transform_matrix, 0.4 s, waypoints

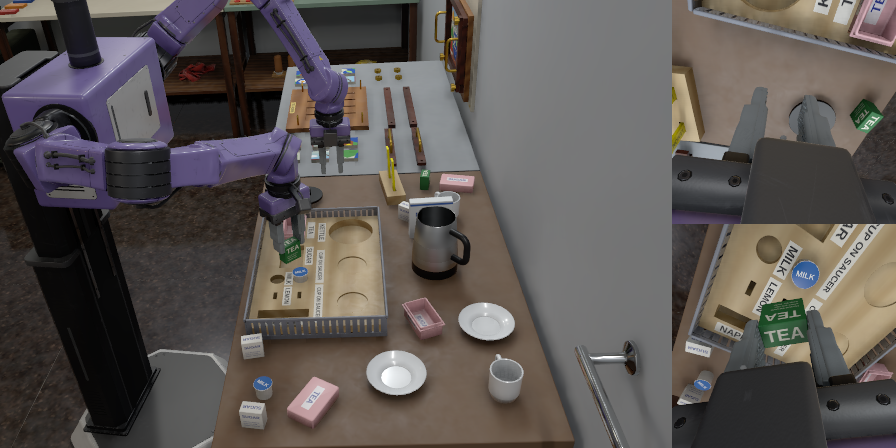R 458 -96 154, 0 0 -100, 65 76 -1, 40. L 494 229 152, -1 -1 -100, -98 -19 1, 30. Base. Camera 769 -1174 937, -16 82 -56, 99 16 -5
right matrix: -0.760 0.650 -0.004 0.458 0.650 0.760 -0.004 -0.096 0.000 -0.006 -1.000 0.154; gripper: 0.040
left matrix: 0.189 -0.982 -0.005 0.494 -0.982 -0.189 -0.008 0.229 0.006 0.006 -1.000 0.152; gripper: 0.030
base: 0.000 0.000 0.000

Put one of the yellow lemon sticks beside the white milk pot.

right matrix: -0.363 0.932 0.001 0.425 0.932 0.363 -0.005 0.067 -0.005 -0.001 -1.000 0.147; gripper: 0.039
left matrix: 0.235 -0.972 -0.002 0.589 -0.972 -0.235 -0.004 0.362 0.003 0.003 -1.000 0.154
